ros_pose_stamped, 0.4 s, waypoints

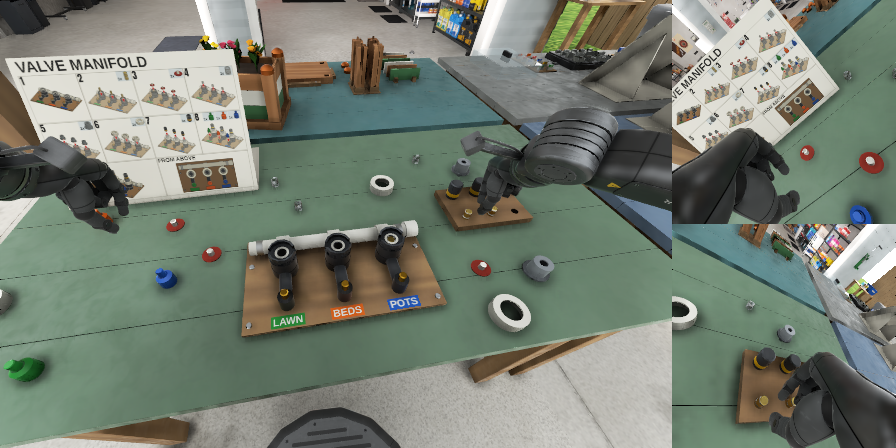R 493 -348 71, 0 0 -100, 91 -41 0, 7, tips 15 31 124, 15 63 125, 7 43 75, -10 40 66, -22 39 60. L 462 313 124, 0 0 -100, -100 0 0, 11, tips 15 -28 124, 15 -65 125, 6 -44 75, -10 -40 66, -21 -39 60. Base. Head -6 41. Camera 139 -8 440, 66 -7 -75, -10 -100 1
right_pose: {position: {x: 0.4925, y: -0.3478, z: 0.0709}, orientation: {x: 0.839, y: 0.544, z: 0.002, w: 0.000}}
right_gripper: {position: 0.0075}
right_thumb: {thumb_x: 0.0153, thumb_y: 0.0305, thumb_z: 0.1239}
right_index: {index_x: 0.0154, index_y: 0.0626, index_z: 0.1253}
right_middle: {middle_x: 0.0066, middle_y: 0.0434, middle_z: 0.0745}
right_ring: {ring_x: -0.0102, ring_y: 0.0404, ring_z: 0.0657}
right_little: {little_x: -0.0218, little_y: 0.0391, little_z: 0.0595}
left_pose: {position: {x: 0.4624, y: 0.3127, z: 0.1239}, orientation: {x: 0.707, y: -0.707, z: -0.001, w: 0.001}}
left_gripper: {position: 0.0114}
left_thumb: {thumb_x: 0.0152, thumb_y: -0.0279, thumb_z: 0.1241}
left_index: {index_x: 0.0152, index_y: -0.0652, index_z: 0.1253}
left_middle: {middle_x: 0.0061, middle_y: -0.0435, middle_z: 0.0748}
left_ring: {ring_x: -0.0097, ring_y: -0.0405, ring_z: 0.0662}
left_little: {little_x: -0.0208, little_y: -0.0389, little_z: 0.0597}
base: {forward: 0.0000, left: 0.0000, turn_left: 0.000}
head: {pan: -0.100, tilt: 0.720}

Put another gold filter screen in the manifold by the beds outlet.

right_pose: {position: {x: 0.5095, y: -0.3993, z: 0.0593}, orientation: {x: 0.833, y: 0.553, z: 0.002, w: -0.001}}
right_gripper: {position: 0.0082}
right_thumb: {thumb_x: 0.0154, thumb_y: 0.0302, thumb_z: 0.1240}
right_index: {index_x: 0.0153, index_y: 0.0628, index_z: 0.1253}
right_middle: {middle_x: 0.0066, middle_y: 0.0435, middle_z: 0.0747}
right_ring: {ring_x: -0.0103, ring_y: 0.0403, ring_z: 0.0652}
right_little: {little_x: -0.0214, little_y: 0.0392, little_z: 0.0592}
left_pose: {position: {x: 0.4624, y: 0.3126, z: 0.1240}, orientation: {x: 0.707, y: -0.707, z: -0.001, w: 0.001}}
left_gripper: {position: 0.0120}
left_thumb: {thumb_x: 0.0153, thumb_y: -0.0273, thumb_z: 0.1245}
left_index: {index_x: 0.0150, index_y: -0.0658, index_z: 0.1254}
left_middle: {middle_x: 0.0060, middle_y: -0.0434, middle_z: 0.0750}
left_ring: {ring_x: -0.0097, ring_y: -0.0405, ring_z: 0.0654}
left_little: {little_x: -0.0205, little_y: -0.0390, little_z: 0.0598}
base: {forward: -0.0002, left: 0.0001, turn_left: 0.000}
